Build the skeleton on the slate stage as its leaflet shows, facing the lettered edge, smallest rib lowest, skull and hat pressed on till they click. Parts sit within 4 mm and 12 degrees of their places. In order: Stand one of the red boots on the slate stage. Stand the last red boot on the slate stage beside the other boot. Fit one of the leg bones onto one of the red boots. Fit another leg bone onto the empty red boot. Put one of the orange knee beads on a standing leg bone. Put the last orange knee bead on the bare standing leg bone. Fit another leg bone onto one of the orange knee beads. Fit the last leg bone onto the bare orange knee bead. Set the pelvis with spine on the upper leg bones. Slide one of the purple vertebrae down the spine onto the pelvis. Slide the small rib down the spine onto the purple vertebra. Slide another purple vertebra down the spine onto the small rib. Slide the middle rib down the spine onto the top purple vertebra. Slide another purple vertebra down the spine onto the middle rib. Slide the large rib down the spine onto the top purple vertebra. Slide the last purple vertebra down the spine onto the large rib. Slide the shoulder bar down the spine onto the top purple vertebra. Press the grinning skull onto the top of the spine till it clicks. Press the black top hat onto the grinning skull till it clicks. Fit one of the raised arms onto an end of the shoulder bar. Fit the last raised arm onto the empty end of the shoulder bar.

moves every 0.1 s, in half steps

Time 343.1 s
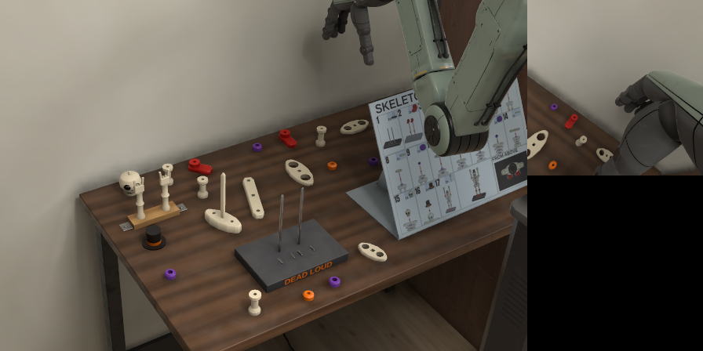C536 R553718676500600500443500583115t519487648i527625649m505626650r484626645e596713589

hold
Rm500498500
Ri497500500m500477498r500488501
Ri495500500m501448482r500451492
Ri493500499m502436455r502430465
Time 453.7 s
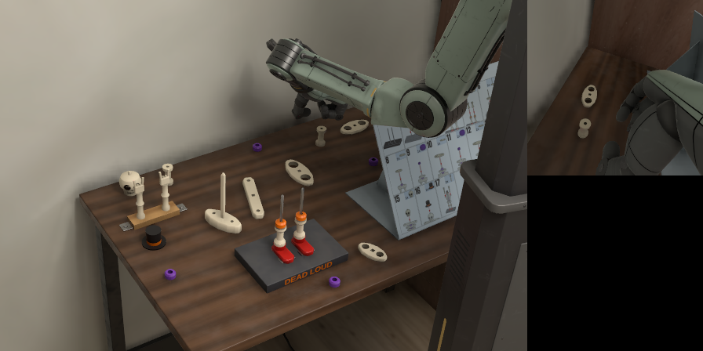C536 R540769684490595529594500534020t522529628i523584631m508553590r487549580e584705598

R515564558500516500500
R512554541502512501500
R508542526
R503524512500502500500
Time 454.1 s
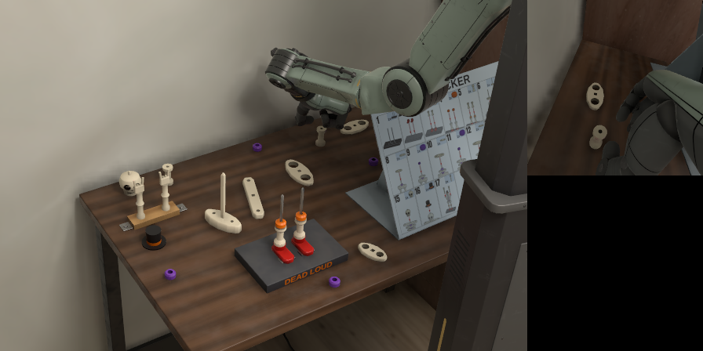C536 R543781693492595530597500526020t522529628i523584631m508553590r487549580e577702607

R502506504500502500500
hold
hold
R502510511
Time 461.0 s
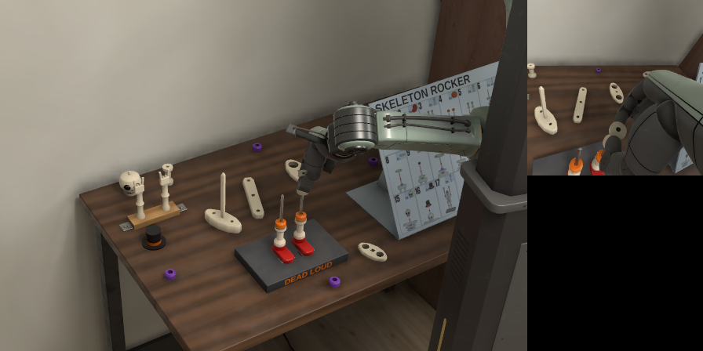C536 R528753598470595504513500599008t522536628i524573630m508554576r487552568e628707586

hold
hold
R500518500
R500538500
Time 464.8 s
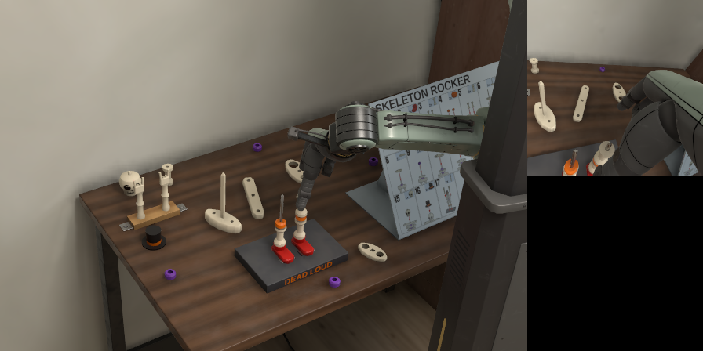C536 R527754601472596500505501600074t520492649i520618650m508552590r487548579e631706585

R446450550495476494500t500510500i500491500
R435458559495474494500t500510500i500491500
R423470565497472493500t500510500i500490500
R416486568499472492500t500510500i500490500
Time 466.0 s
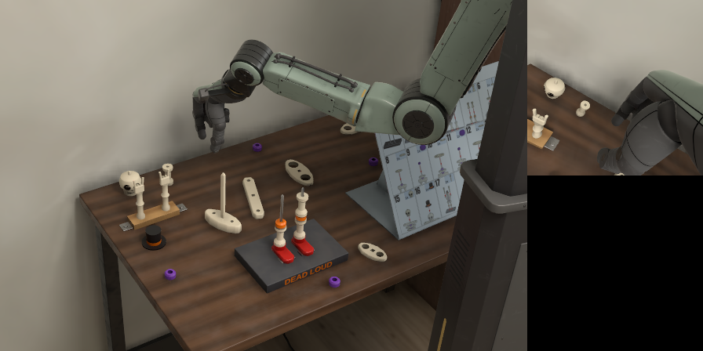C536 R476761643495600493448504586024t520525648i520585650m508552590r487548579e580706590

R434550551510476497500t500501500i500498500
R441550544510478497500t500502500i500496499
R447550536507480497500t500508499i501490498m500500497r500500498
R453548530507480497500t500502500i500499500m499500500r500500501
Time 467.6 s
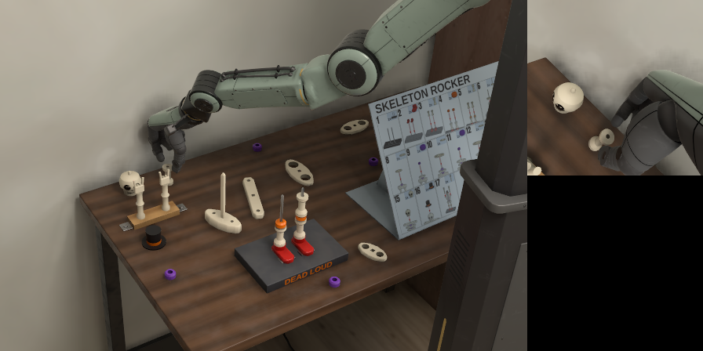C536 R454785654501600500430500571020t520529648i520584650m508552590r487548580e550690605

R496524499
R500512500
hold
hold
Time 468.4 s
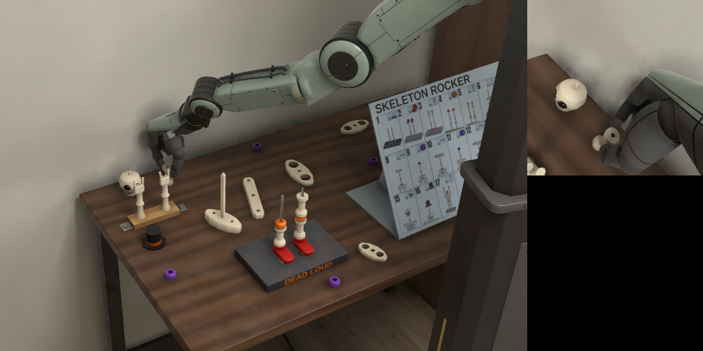C536 R454787654500600500430500571013t520533649i521578650m508552590r487548580e546686606

Rt500504500i501494500
Rt500504500i500495500
Rt500499500i500499500
Rt500505498i500494498m500500499r500500499
Rt501511497i502489496m500500496r500500496
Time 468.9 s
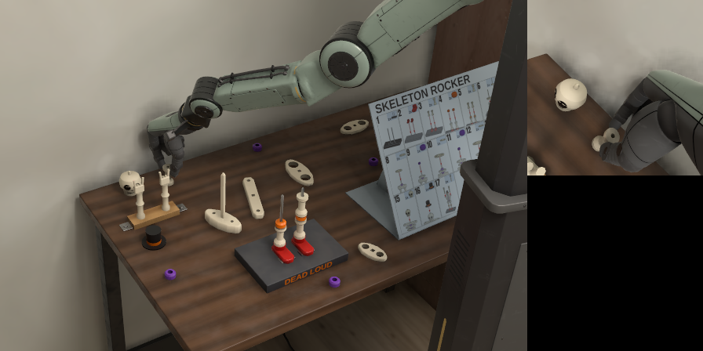C536 R454787654500600500430500571010t520534649i521575650m508552590r487548580e546686606

Rt501516496i502485495
Ri502487496m500500496r500500496
Rt502515496i502487496m500500496r500500497
R500498500m500500496r500500497
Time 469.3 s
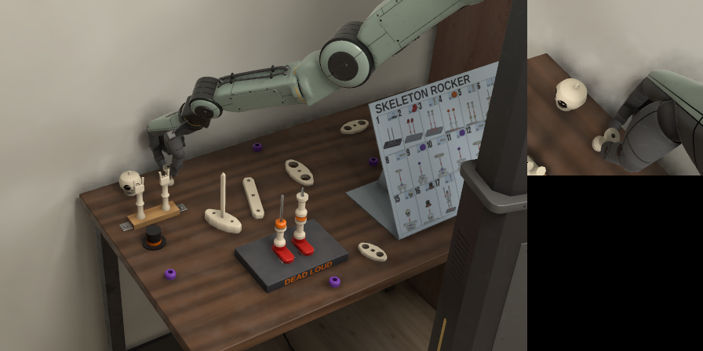C536 R454788654500600500430500571008t519536648i521573650m508552585r487548575e546686606

R500484500m500500496r500500497
R501470498m500500496r500501497
R513466492
R525468486m500500496r500501497
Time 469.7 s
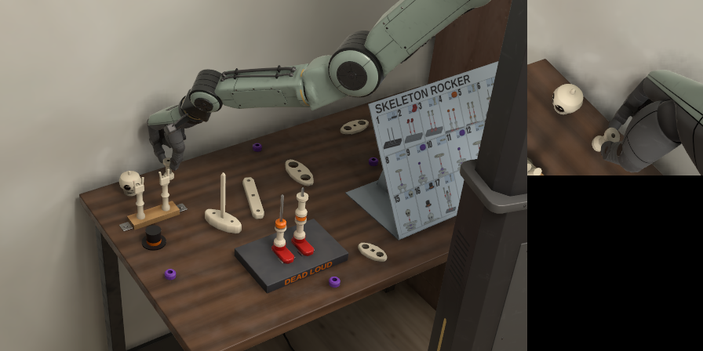C536 R455782654500600500430500571008t519536648i521573650m508553579r487549571e552691603

R534466480500500497500
R539462477
R542462473501500496500m500502499r500501498
R547458470
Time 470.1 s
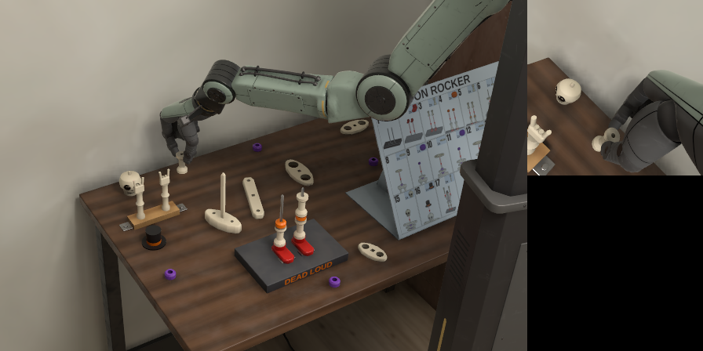C536 R464774649502600501430501572008t519536648i521573650m508553576r487550569e565699597

R553452464
R559450456501498496500
R562446451
R566444447
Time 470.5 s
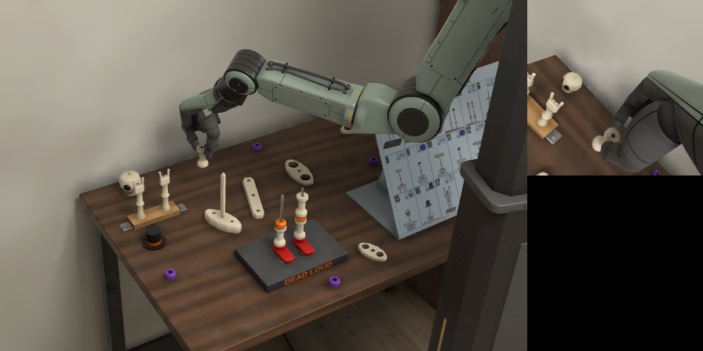C536 R476763640503600502430501571008t519536648i521573650m508554576r487551567e580706590

R565448441500502497500
R565452438
R563456434
R562460431
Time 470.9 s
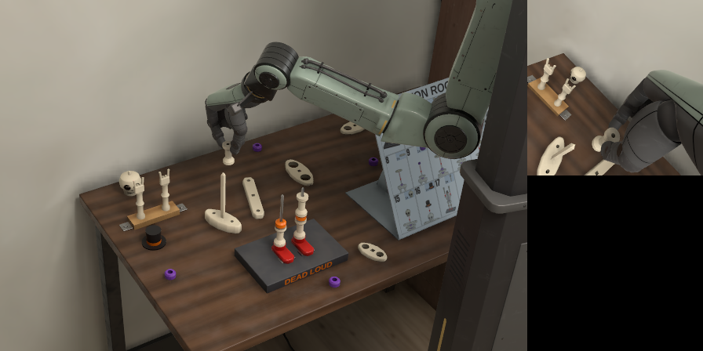C536 R491751626503600502430501572008t519536648i521573650m508554576r487551567e595709583

R562464429498502499500
R562468424497502500500
R559472422497502500500t504514496r500501500
R558478421497502500500
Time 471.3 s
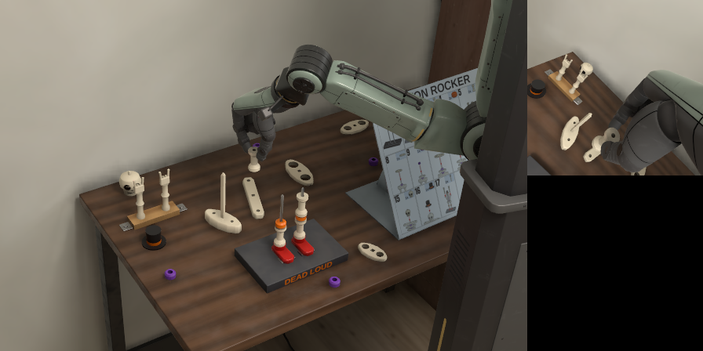C536 R504744610502600502431500573009t519536648i521573650m508554576r487551567e610709580

R556484422497502500500
R552488429497502500500
R541494441497502500500
R529502457
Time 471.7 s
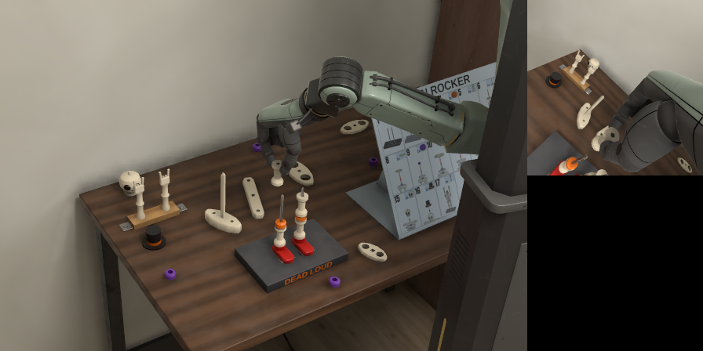C536 R516741594500600501433499574009t521536648i521574650m508554576r487552567e621708582

R515512476
R507516490
hold
hold
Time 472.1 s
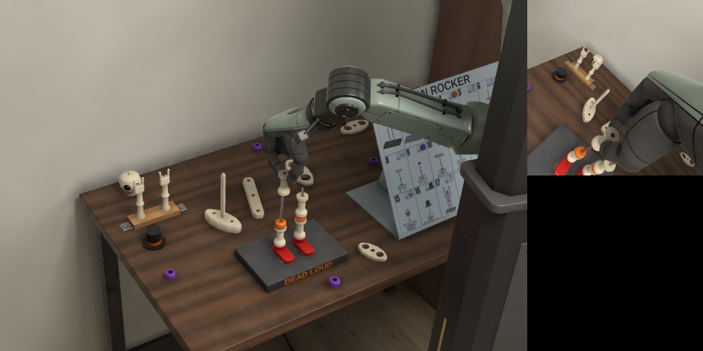C536 R518743591501600500433500574009t521536648i521574650m508554576r487552567e624708583

hold
R498502499
R497504500502500501500
R499506502t501514496
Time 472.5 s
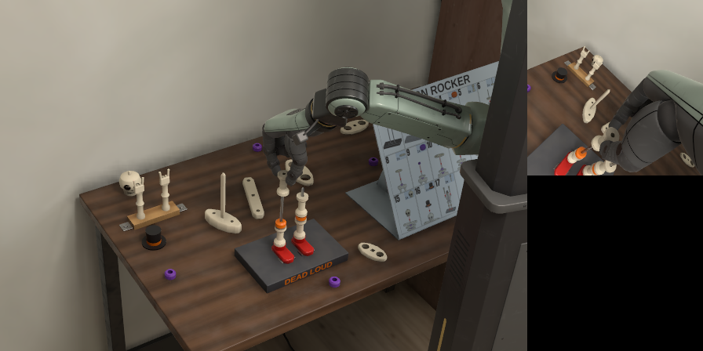C536 R518743591501600501433500574009t521536648i521574650m508554576r487552567e623708583

R500506503502500501500
R500506500502500501500
R500506500502500501500
R500508500
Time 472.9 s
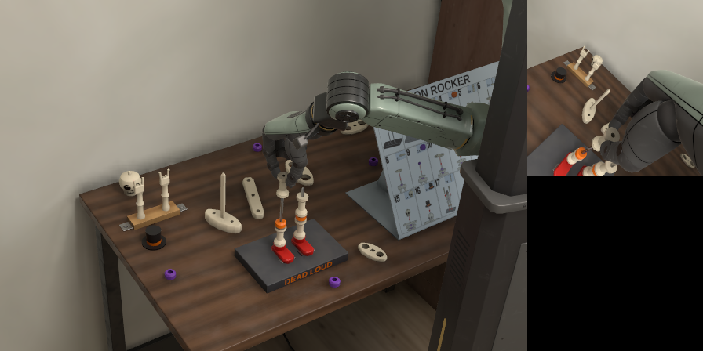C536 R517745591500600502433498574008t520536648i521574650m508554576r487552567e624708583

R500508500
R500508500
R502508501
R502508501
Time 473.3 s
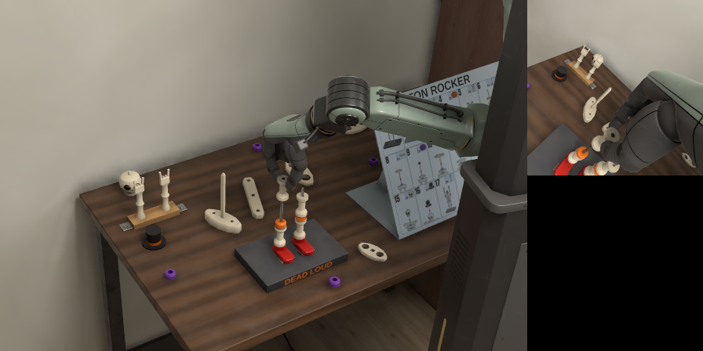C536 R518747591500600502433498574008t520536648i521574650m508554576r487552567e625708583

R500508500
R500508500
hold
hold
hold
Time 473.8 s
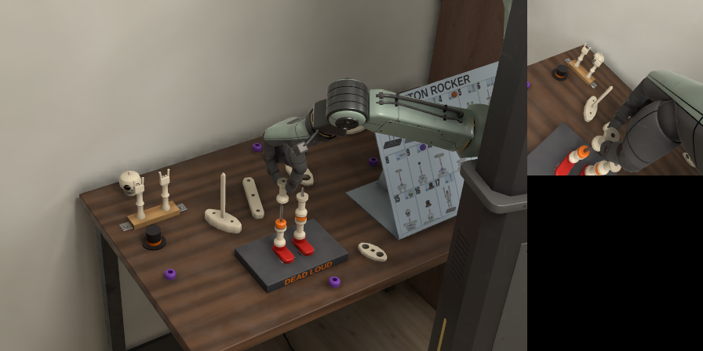C536 R518748591500600502433498574008t520536648i521574650m508554576r487552567e625707583

R500518500
R500536500
R500546500
R500548500
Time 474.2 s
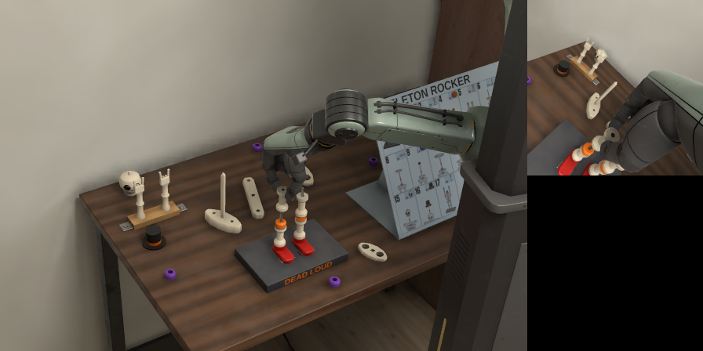C536 R518755591500600502433499574008t520536648i521574650m508554576r487552567e626707583

R500538500
R500524500
R500512500
hold
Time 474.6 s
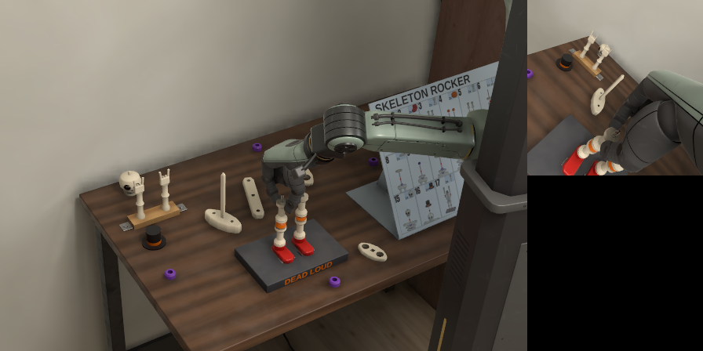C536 R518761591500600502433499574008t520536648i521574650m508554576r487552567e626707583

hold
hold
R500502500t501507498i501493498
Rt501500500i500499500
Rt500499500i500501500
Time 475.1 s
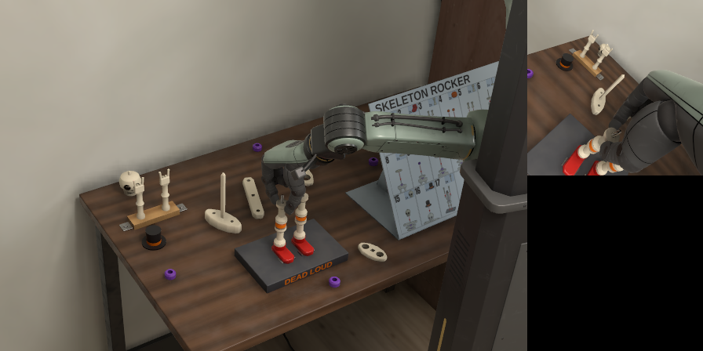C536 R518761591500600502433498574010t520535648i521575650m508554576r487552567e627707583

R500500500
Rt500499500i500501500
R502498501
R506484505t500495500i499505500m500500501r500500501
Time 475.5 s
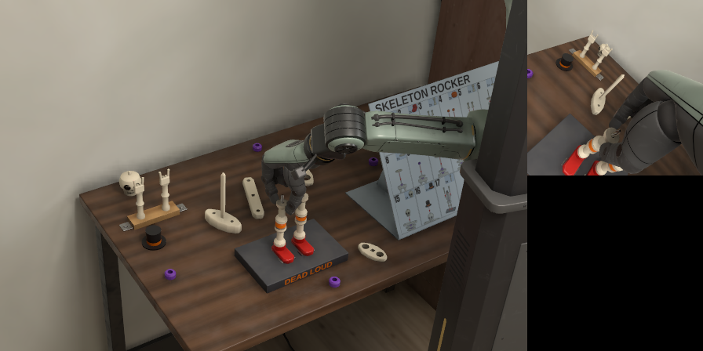C536 R518761591500600502433498574012t520534648i521576650m508554576r487552567e627707583

R511468508500502500500t500492500i499510500m500501504r500498506
R512462511499506502500t500489500i499512500m500498508r500497508
R511464513498512503500t500490500i499511500m500496507r500497508
R505468514498522503500t499494500m500498508r500499506
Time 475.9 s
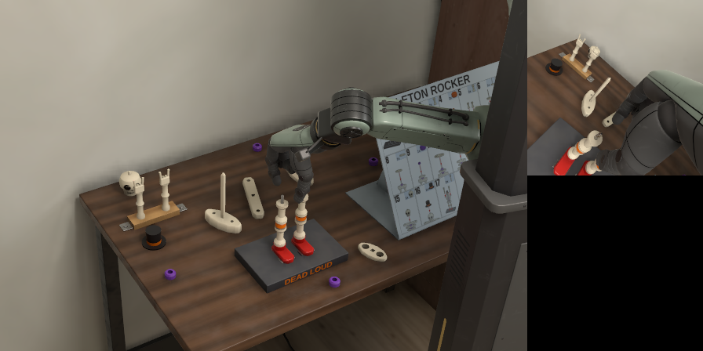C536 R520754594498600501436498577028t520523648i520588650m508552583r487548575e629707583

R498472516496530505500r500500504
R491478519496534505500m500501504
R486484519496536505500
R480490520496534505500
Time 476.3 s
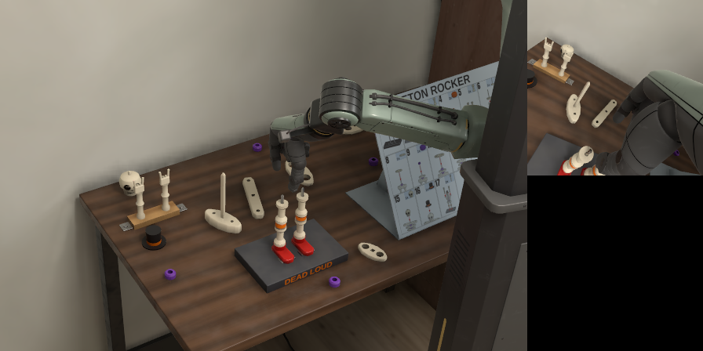C536 R518748598493600498461499592033t519520648i520591650m508552589r487548579e623708582

R476494520498534506500
R473498520498534506500
R471500519498534506500
R470504520500534507500
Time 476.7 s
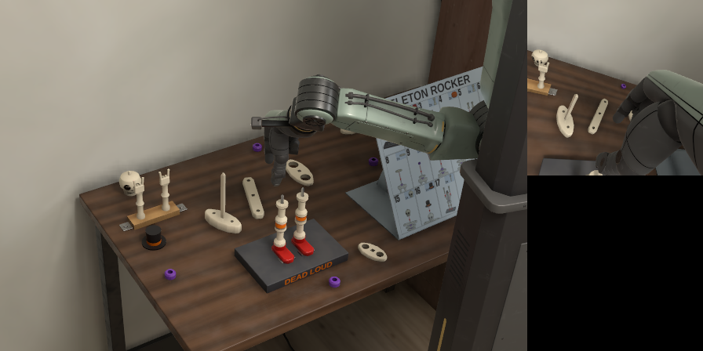C536 R511748602488599499486499599033t519520648i520592650m508552589r487548579e613709581

R468506521500534507500
R466512520500532507500
R466520520501532508500
R464528519502534511500
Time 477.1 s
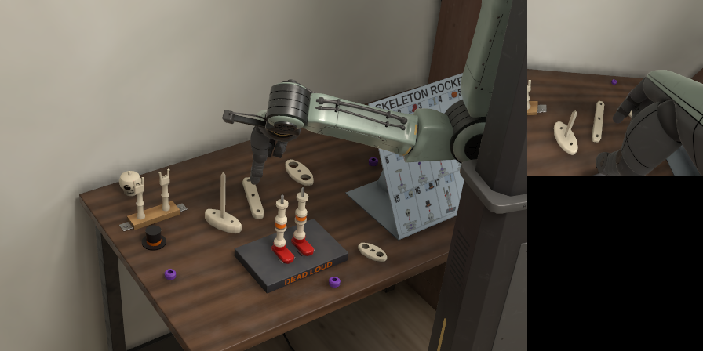C536 R504752607481598503512499599033t519520648i520592650m508552589r487548579e601709580

R464536516502532511500
R466546513502532511500
R471554509503532512500
R478562504505532514500
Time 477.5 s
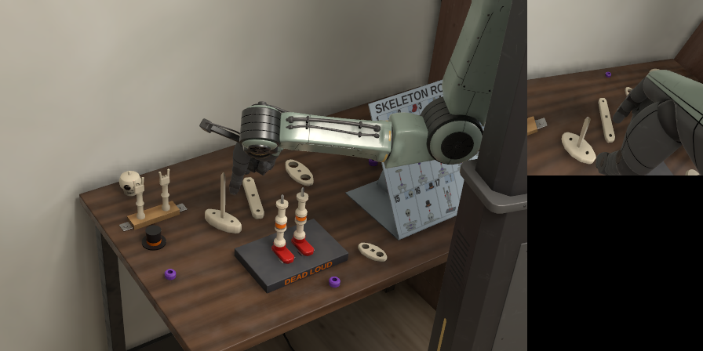C536 R496763610474596511536499593033t519520648i520592650m508552589r487548579e591708579

R483566500506532512500
R488566496506532512500
R493564493506530512500
R496558492505528511500
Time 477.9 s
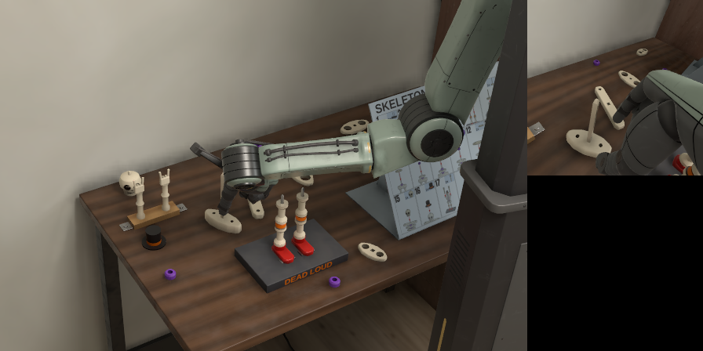C536 R494777610470592523558499582033t519520648i520592650m508552589r487548579e581706578

R497548493504526508500
R498536496504518505500
R497524500500512503500
R499512502499506502500
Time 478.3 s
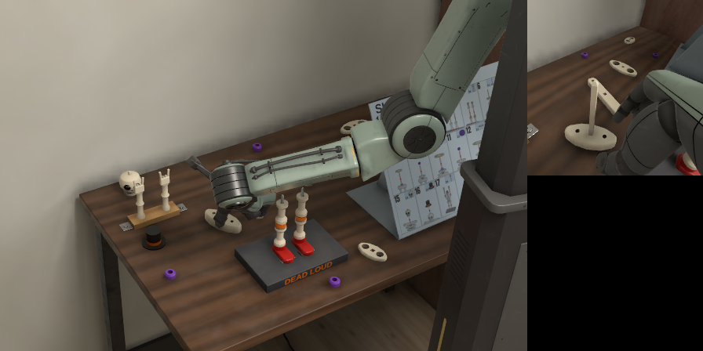C536 R493785609469591529568500573033t519520648i520592650m508552589r487548579e573704576

hold
hold
hold
R491506516
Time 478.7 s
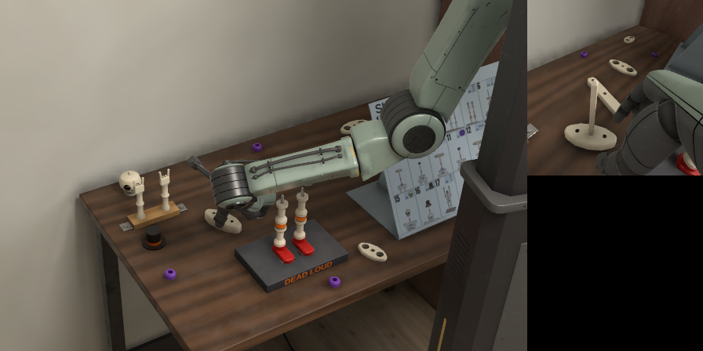C536 R493785610469591528568500573033t519520648i520592650m508552589r487548579e572704576

R482516529
R479524532
R482530529
R487532518
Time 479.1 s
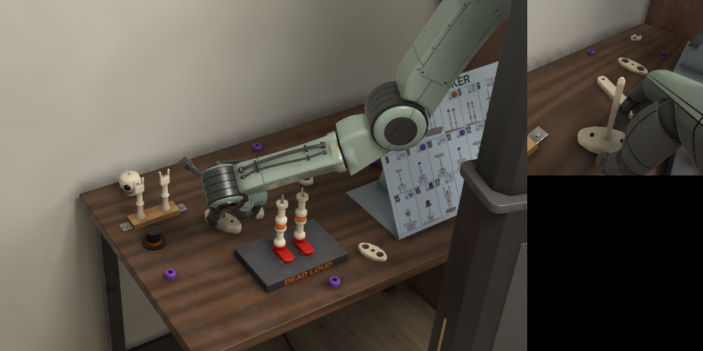C536 R488791616469591528568500573033t519520648i520592650m508552589r487548579e565701578

R493528510
hold
R500504500
hold
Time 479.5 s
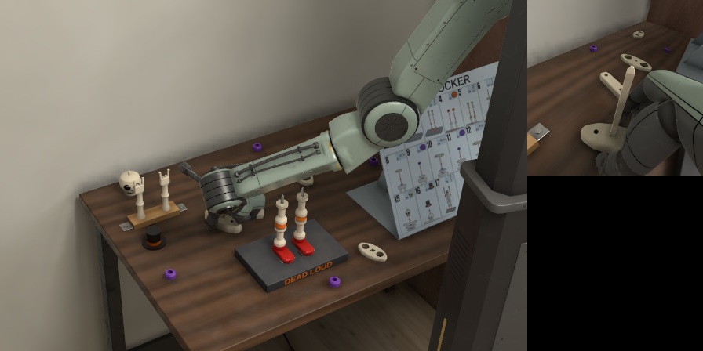C536 R488794617469591529568500573033t519520648i520592650m508552589r487548579e561699578

hold
R500502500t501502500i500498500
R500504500t500505500i500494500
hold
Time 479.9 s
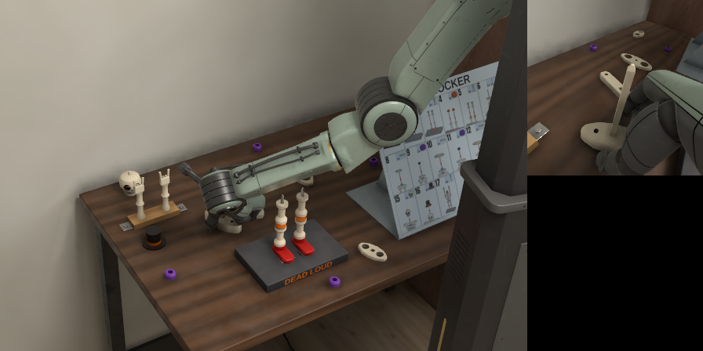C536 R488794617469591528568500573028t519523649i520588650m508552589r487548579e561699578

Rt500504500i500494500
Rt500504500i500494500
Ri500494500
Rt500504500i501494500
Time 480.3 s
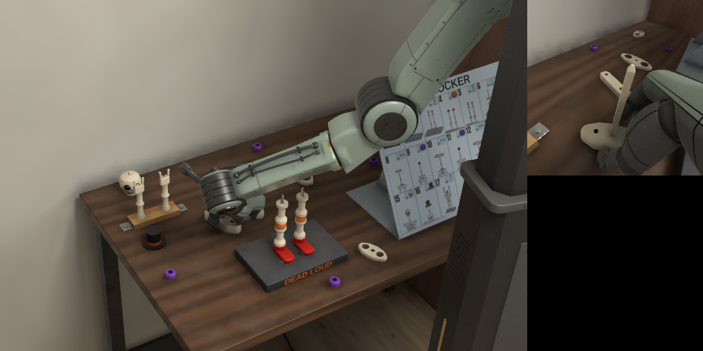C536 R488794617469591528568500573022t519526649i520583651m508552589r487548579e561699578

Rt500503500i500496499
Rt501509498i502491497m500500497r500500498
Rt501514497i502486496m500500496r500500496
Rt501515496i502485496
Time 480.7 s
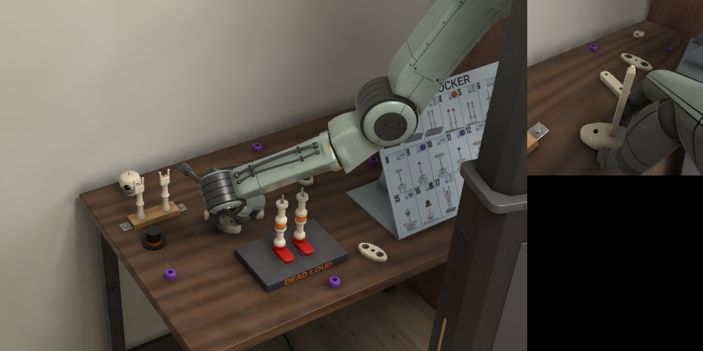C536 R488794617469591528568500573020t520527649i520581650m508552587r487548577e561699578

R500500500t501516497m500500496r500500497
R500496500t501515497m500500496r500500497
R500480500500498500500m500500496r500500497
R501464498500494500500m500500496r500501497
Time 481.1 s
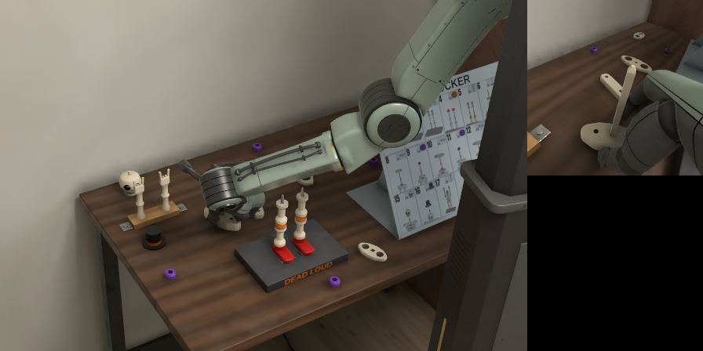C536 R488791617469591528567500574020t519528648i520581650m509553581r487549573e562700578

R507456497500486500500m500500496r500501497
R510454497500480500500
R512454497502476501500m500501497r500501497
R516450492502474501500
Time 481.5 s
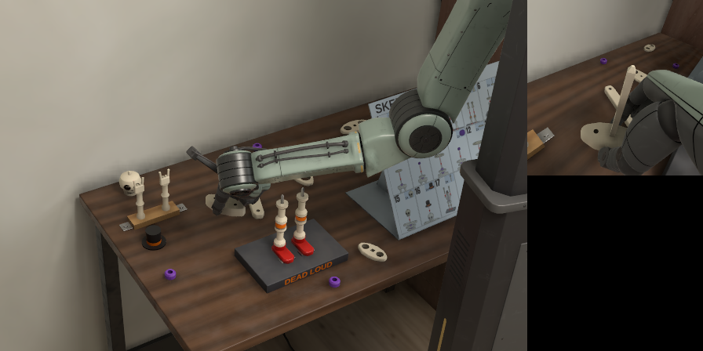C536 R489782616466591523557500582020t519528648i520581650m509553578r487550570e576705579

R522446486500472500500
R529444484500470500500r500502499
R533442482502468501500
R537436480500468503500
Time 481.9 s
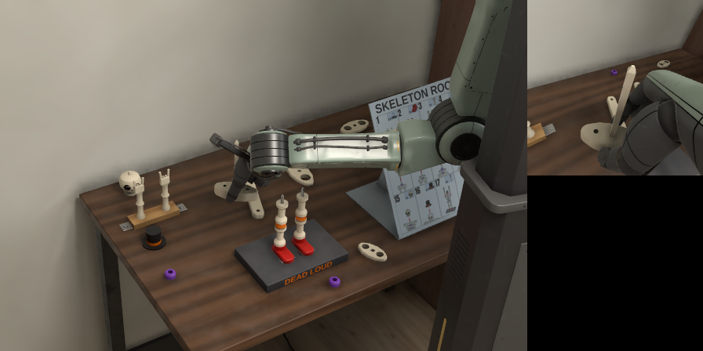C536 R496768612461591514534500594021t519528648i520581650m509554576r487552568e595709579

R542432476499466502500
R543430475499464502500
R545430476500462500500
R546438477500462500500
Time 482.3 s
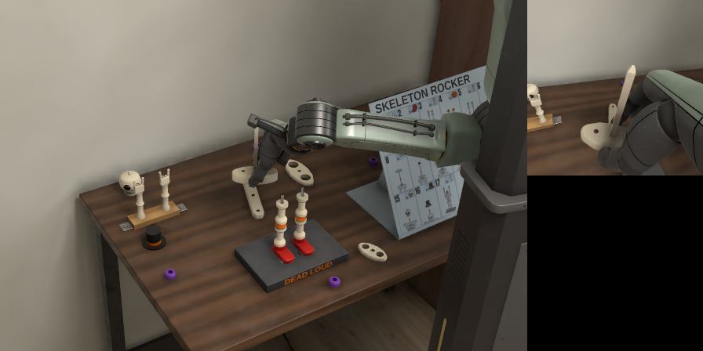C536 R506752606458591502507501600021t519528648i520581650m509554576r487552568e615709581

R548454475500462500500
R547470472500462500500
R550484469502462501500
R551494470500464503500
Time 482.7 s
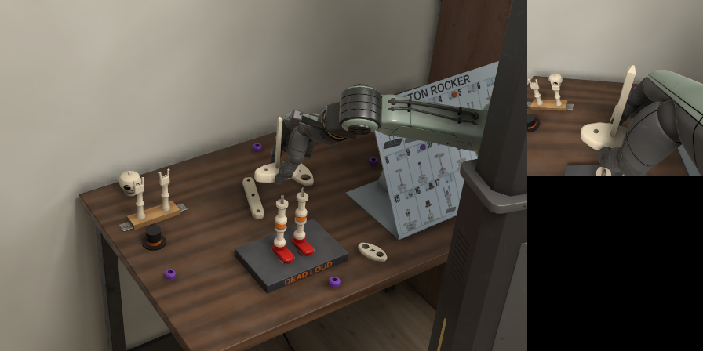C536 R517747599459591491478500598021t519528648i520581650m509554576r487552568e633706583

R546500474499468502500
R535506479500476500500
R521514485500484500500
R510520493500492500500
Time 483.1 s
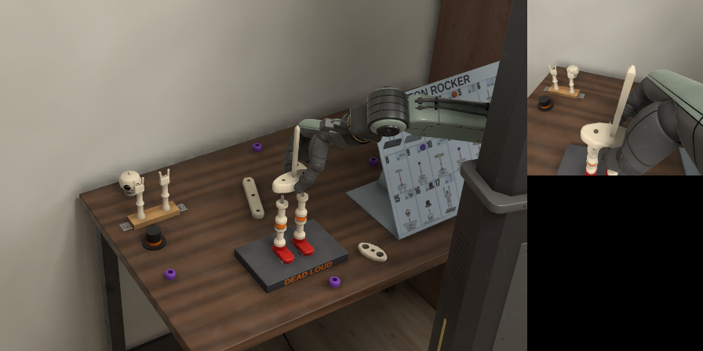C536 R523749595461591485463500593021t519528648i520581650m509554576r487552568e646701584

hold
hold
hold
hold
R500502500
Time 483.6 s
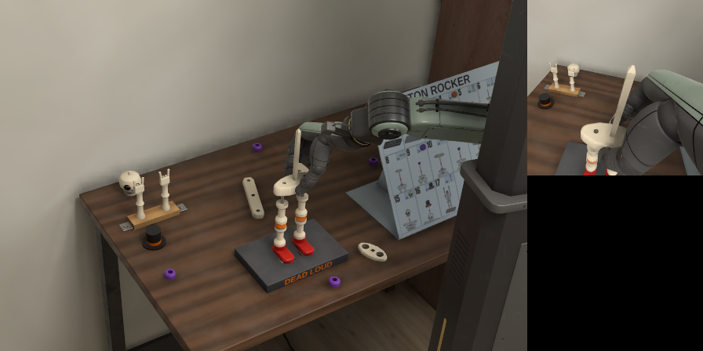C536 R524750594461591484462500593021t519528648i520581650m509554576r487552568e647701584

R499504502498498499500
R498506503497498498500
R498506503
R499506502
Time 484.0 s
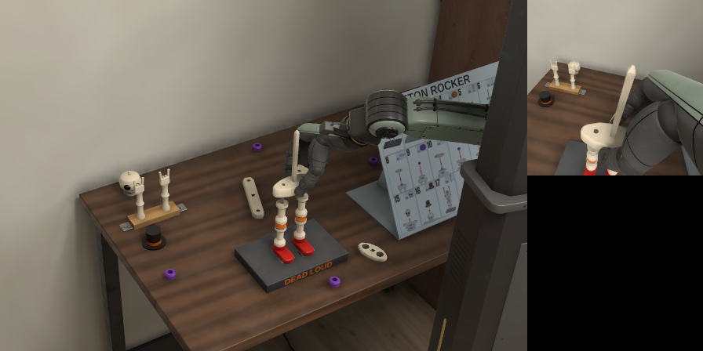C536 R523751595462591483462502592021t519528648i520581650m509554576r487552568e646701582

R500508500
R500510500
R500510500
R500510500
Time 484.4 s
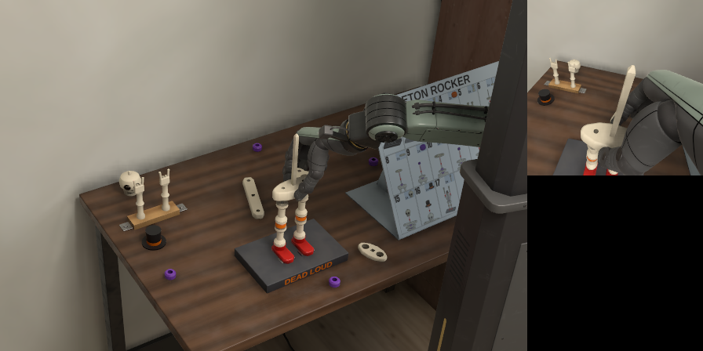C536 R523753595462591483462502592021t519528648i520581650m509554576r487552568e646701582

R500510500t502515497
R502508501
R502508501
R500510500
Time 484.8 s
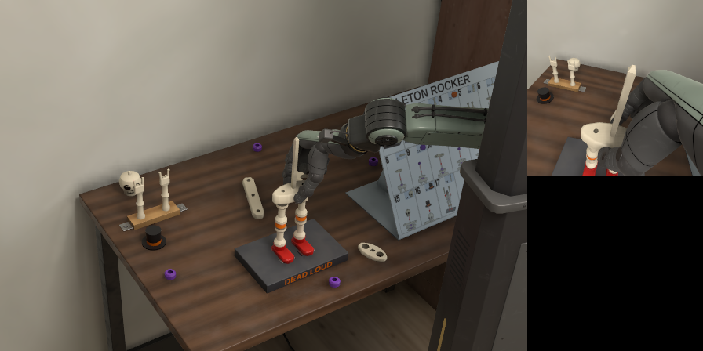C536 R523756595462591483462502592021t520527648i520581650m509554576r487552568e646701582

R500510500
R500506500
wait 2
R500500500t502514497i502487497
R500502500t501506499i501494499
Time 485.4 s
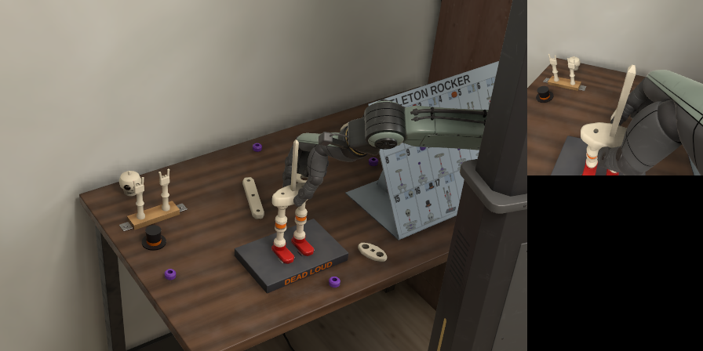C536 R523757595462591483462502592021t520527648i520581650m509554576r487552568e646701582

Rt500499500i500501500
hold
Rt500499500
Ri500501500
R504490501t500498500i500502500
